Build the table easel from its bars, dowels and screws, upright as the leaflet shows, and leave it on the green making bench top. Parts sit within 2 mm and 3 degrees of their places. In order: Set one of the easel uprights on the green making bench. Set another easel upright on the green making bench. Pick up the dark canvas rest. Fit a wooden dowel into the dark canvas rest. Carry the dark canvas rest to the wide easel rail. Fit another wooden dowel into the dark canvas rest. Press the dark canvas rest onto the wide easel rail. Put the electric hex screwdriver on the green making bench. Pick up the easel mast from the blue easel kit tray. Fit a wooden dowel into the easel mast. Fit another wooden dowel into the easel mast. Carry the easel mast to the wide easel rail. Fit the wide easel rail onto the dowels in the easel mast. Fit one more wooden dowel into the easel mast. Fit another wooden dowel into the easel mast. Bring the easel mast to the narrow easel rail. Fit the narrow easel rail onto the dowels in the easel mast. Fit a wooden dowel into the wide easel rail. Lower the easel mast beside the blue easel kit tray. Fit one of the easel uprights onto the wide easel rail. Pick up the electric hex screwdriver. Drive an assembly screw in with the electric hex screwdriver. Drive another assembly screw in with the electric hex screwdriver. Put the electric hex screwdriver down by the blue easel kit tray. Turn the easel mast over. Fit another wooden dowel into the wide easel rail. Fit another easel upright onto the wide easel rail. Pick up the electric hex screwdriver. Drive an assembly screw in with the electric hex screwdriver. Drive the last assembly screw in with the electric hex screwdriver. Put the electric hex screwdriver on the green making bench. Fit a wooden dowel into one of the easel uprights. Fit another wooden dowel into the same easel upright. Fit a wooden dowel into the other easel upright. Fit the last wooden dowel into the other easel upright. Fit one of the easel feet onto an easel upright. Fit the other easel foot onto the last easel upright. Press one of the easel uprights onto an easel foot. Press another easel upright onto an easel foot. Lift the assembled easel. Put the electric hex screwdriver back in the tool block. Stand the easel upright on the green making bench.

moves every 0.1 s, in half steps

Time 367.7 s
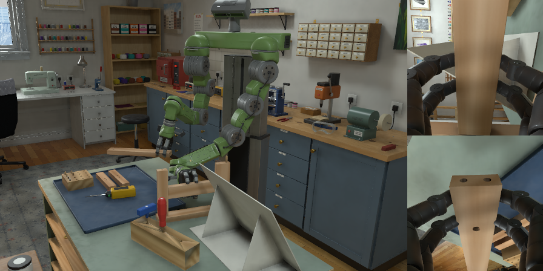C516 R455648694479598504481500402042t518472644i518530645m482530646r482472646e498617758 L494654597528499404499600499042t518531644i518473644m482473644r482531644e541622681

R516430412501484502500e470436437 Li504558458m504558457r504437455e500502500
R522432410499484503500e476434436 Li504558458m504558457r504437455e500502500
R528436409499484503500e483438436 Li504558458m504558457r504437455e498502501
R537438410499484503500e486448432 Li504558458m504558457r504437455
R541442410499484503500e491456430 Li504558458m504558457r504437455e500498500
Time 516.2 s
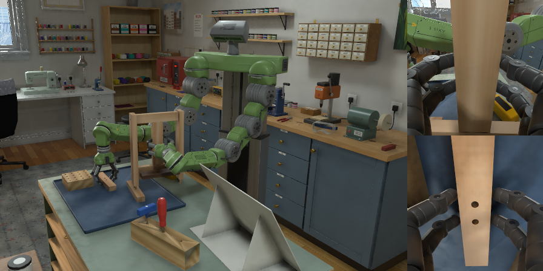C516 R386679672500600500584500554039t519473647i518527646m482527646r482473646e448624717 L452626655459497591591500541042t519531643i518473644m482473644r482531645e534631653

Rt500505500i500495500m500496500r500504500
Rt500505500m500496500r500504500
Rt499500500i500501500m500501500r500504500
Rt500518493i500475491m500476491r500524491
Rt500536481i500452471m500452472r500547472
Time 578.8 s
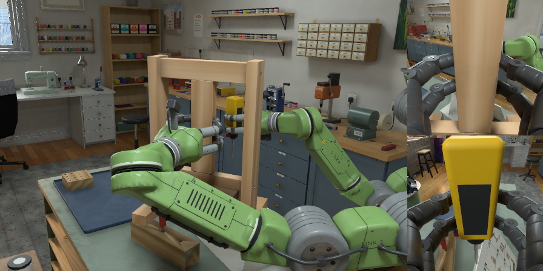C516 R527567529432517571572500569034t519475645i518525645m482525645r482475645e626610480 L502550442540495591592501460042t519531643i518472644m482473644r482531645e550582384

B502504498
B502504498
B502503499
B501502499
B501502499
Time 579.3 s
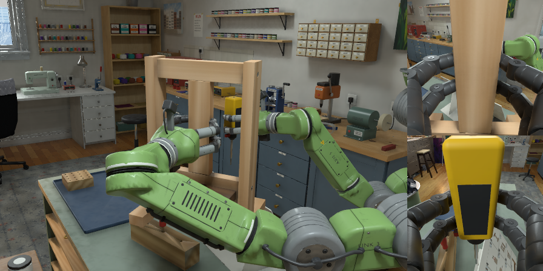C516 R526567528432517571572500569034t519475645i518525645m482525645r482475645e625610479 L501550442541495591591501459042t519531643i518472644m482473644r482531645e548582383

B501502499
B502502499
B501502499
B501502499
hold
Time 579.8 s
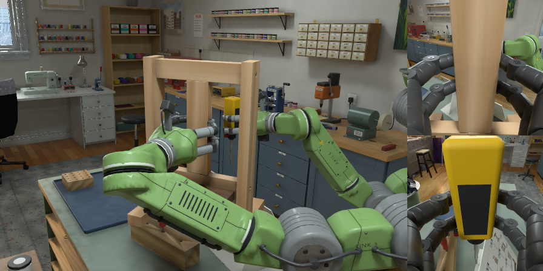C516 R526567528432517572573500569034t519475645i518525645m482525645r482475645e625610478 L500550441541495591591501459042t519531643i518472644m482473644r482531645e547582382

hold
hold
B501502499
B505509495
B511520490
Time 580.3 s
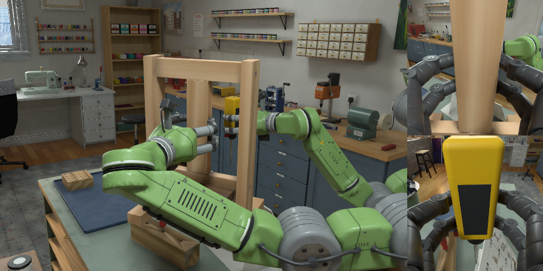C516 R526567529433517572573500568034t519475645i518525645m482525645r482475645e624610477 L500549442542495591591501458042t519531643i518472644m482473644r482531645e546582382

B518531485
B524540481
B529548477
B532553474
B534555472
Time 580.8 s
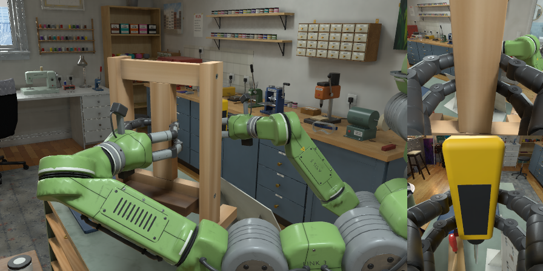C516 R513567517439517577578500562034t519475645i518525645m482525645r482475645e609610461 L480550433549494587587501451042t519531643i518472644m482473644r482531645e524581372

B533554473
B531551474
B527545477
Rt499544474i501441448m501441449r501559454 B522538481
B517529486
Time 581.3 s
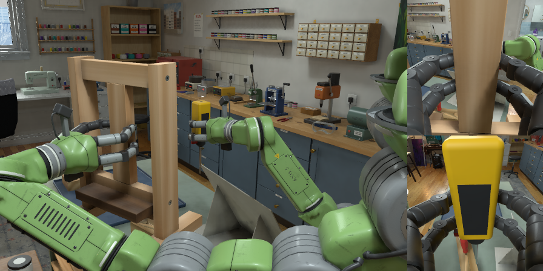C516 R501567509446517582584499555034t519475645i518525645m482525645r482475645e591610444 L460550428556494582583501444042t519531643i518472644m482473644r482531645e499582363

Ri501441448m501441449r501559454 B510518492
Ri501441448m501441449r501559454
Ri501441448m501441449r501559454
Ri501441448m501441449r501559454
Ri501441448m501441449r501559454
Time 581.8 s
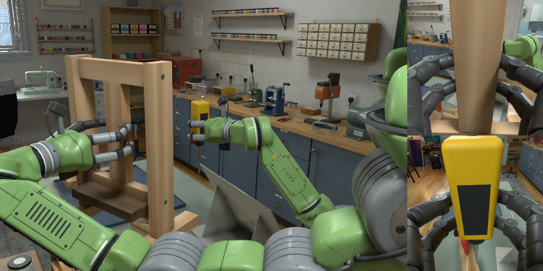C516 R501567509447517583584500554034t518475645i518525645m482525645r482475645e588610441 L460549429557495582582501443042t519531643i518472644m482473644r482531645e494582361

Ri501441448m501441449r501559454
Ri501441448m501441449r501559454
Ri501441448m501441449r501559454
hold
hold
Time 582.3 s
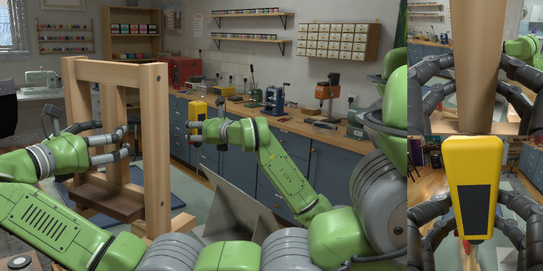C516 R499567508447517583584500554034t518475645i518525645m482525645r482475645e588610441 L458550427557494582582501443042t519531643i518472644m482473644r482531645e494582361

hold
hold
hold
hold
hold
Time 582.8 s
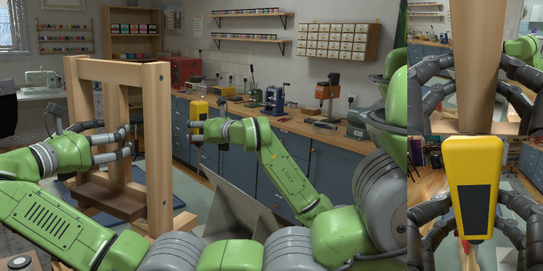C516 R500567509447517583584500554034t518475645i518525645m482525645r482475645e588610441 L459550428557495582582501443042t519531643i518472644m482473644r482531645e494582361

hold
hold
L508492499
R504504500
R501516502
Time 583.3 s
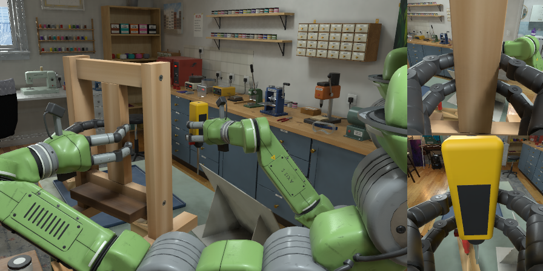C516 R500568509446517583584500554034t518475645i518525645m482525645r482475645e588610441 L459550428557495582582501443042t519531643i518472644m482473644r482531645e494582361

R494538507
R490564511500502500500
R485586515
R484596518
R483600521498502501500
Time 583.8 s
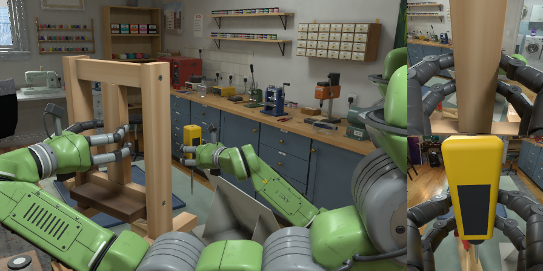C516 R495589513448517583585500553034t518475645i518525645m482525645r482475645e592615440 L459550428557495582582501443042t519531643i518472644m482473644r482531645e494582361

R482602519
R482600519
R482600519
R481598517500502500500
R483592516
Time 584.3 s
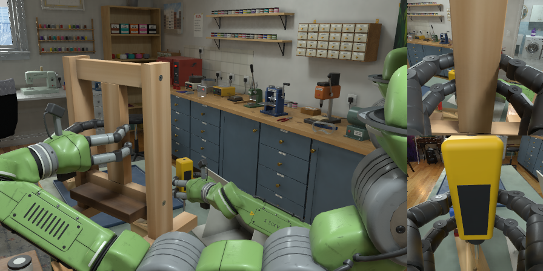C516 R489617518449518584586500552034t518475645i518525645m482525645r482475645e593620440 L459550428557495582582501443042t519531643i518472644m482473644r482531645e494582361

R488572512
R495548509
R500524504
hold
R504498498
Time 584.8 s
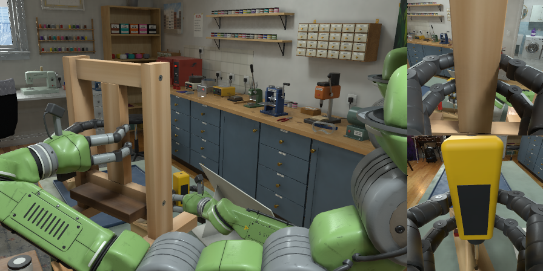C516 R487627520449518584586500552034t518475645i518525645m482525645r482475645e592622441 L459550428557495582582501443042t519531643i518472644m482473644r482531645e494582361

hold
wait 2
R504494498
hold
R503494497
hold
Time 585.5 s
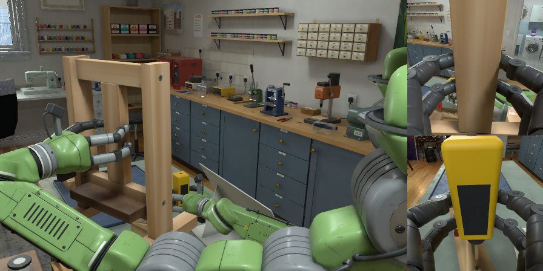C516 R487627520449518584586500552034t518475645i518525645m482525645r482475645e592622441 L459550428557495582582501443042t519531643i518472644m482473644r482531645e494582361

hold
hold
R504498500
R504502500
R504508500
R505512498
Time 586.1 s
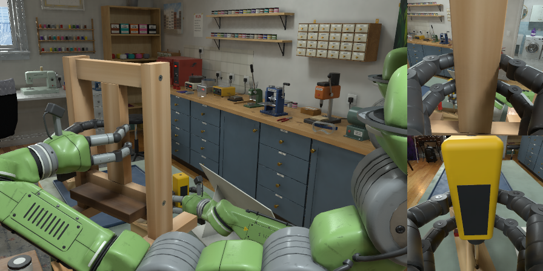C516 R487628520449518584586500552034t518475645i518525645m482525645r482475645e592622441 L459550428557495582582501443042t519531643i518472644m482473644r482531645e494582361

R505512498
R504508498
R504506498
R504510498
R504512498
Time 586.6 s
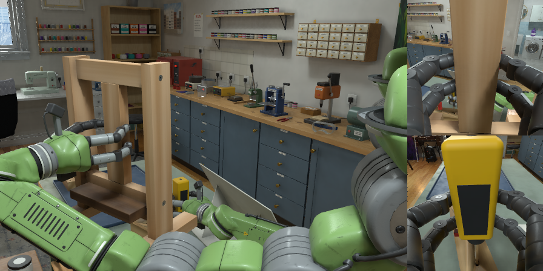C516 R487632520449518584586500552034t518475645i518525645m482525645r482475645e592623441 L459550428557495582582501443042t519531643i518472644m482473644r482531645e494582361

R505514498
R505518498
R504522498
R504522500
R504520500
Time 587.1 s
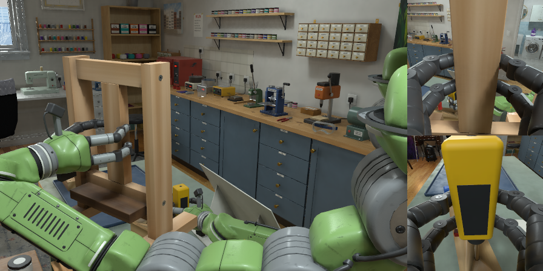C516 R487638520449518584586500552034t518475645i518525645m482525645r482475645e592624441 L459550428557495582582501443042t519531643i518472644m482473644r482531645e494582361

R504514498
R504508498
hold
hold
hold
R504502498
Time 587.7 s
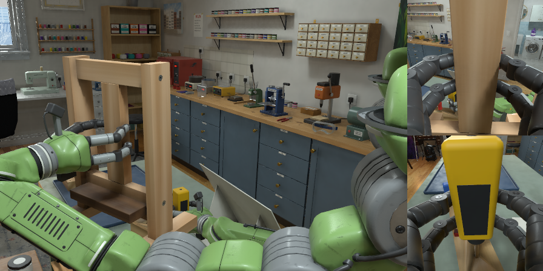C516 R487640520449518584586500552034t518475645i518525645m482525645r482475645e592624441 L459550428557495582582501443042t519531643i518472644m482473644r482531645e494582361

R504508498
R504518498
R504524498
R504524498
R505518498
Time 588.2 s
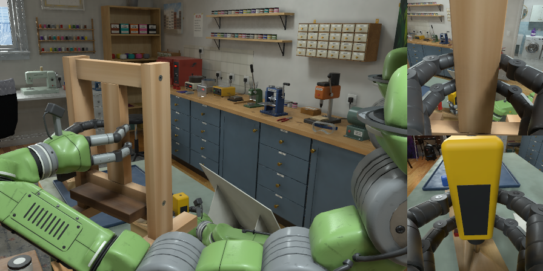C516 R487646520449518584586500552034t518475645i518525645m482525645r482475645e591625441 L459550428557495582582501443042t519531643i518472644m482473644r482531645e494582361

R504510500
R504504500
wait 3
R504498498
R504500498
hold
hold
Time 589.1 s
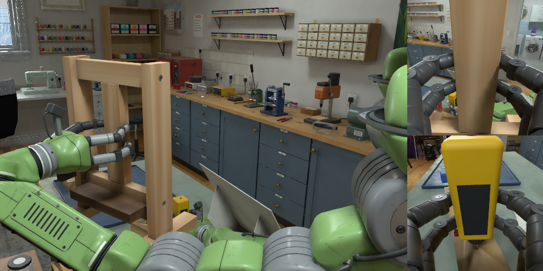C516 R487648520449517584586500552034t518475645i518525645m482525645r482475645e591625441 L459550428557495582582501443042t519531643i518472644m482473644r482531645e494582361

R504496498
hold
hold
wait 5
Rt500533485i500451469m500451470r500548473
Rt500510497i500483495m500483495r500516496
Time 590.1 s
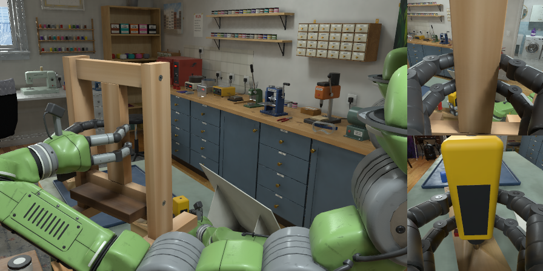C516 R487648520449518584586500552034t518475645i518525645m482525645r482475646e591625441 L459550428557495582582501443042t519531643i518472644m482473644r482531645e494582361

Rt500499500i500500501m500500501r500500501
Rt500499500i500501500m500501500r500500499
Rt500499500i500501500m500501500r500500499
Rt500499499i500501499m500501499r500499499
Rt500494500i500506500m500506500r500493500
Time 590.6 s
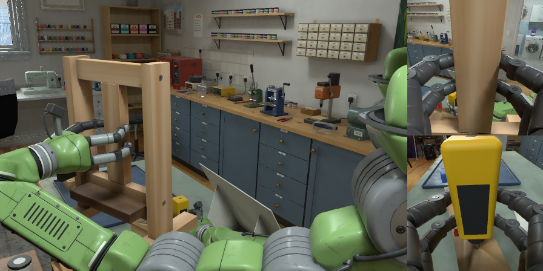C516 R487648520449518584586500552042t518471645i518528645m482529646r482471646e591625441 L459550428557495582582501443042t519531643i518472644m482473644r482531645e494582361

Rt500487500i500513500m500513500r500487500
Rt500490501i500511501
Rm500507501r500494501
hold
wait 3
R508500492
